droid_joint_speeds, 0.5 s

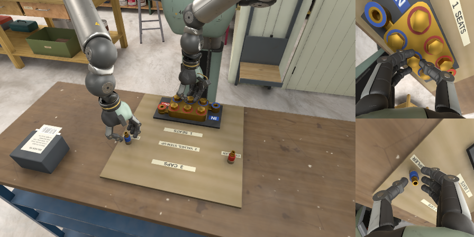R joints 107 21 -126 80 -62 27 8, 596 -160 61, -9 7 -99, -78 62 11, 29, tips 0 -24 145, 23 22 146, 0 22 147, -23 21 146. L joints 121 7 -124 126 -49 9 -18, 367 21 75, 0 -1 -100, 76 -65 1, 22, tips 0 18 144, 23 -9 144, 0 -22 147, -23 -12 145. Torso joints 742. Base. Camera 1013 140 618, -68 -18 -71, -24 97 -2

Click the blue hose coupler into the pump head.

[0.00, 0.00, 0.00, -0.01, 0.00, 0.00, 0.00, 0.78, 0.000, 0.000, 0.000, 0.000, 0.000, 0.000, 0.000, 0.000, 0.000, 0.000, 0.000, 0.000, 0.15, -0.11, -0.15, 0.02, 0.24, 0.02, -2.08, 0.94, 0.000, 0.000, 0.000, 0.000, 0.000, 0.000, 0.000, 0.000, 0.000, 0.000, 0.000, 0.000, 0.000, 0.000, 0.000, 0.000]
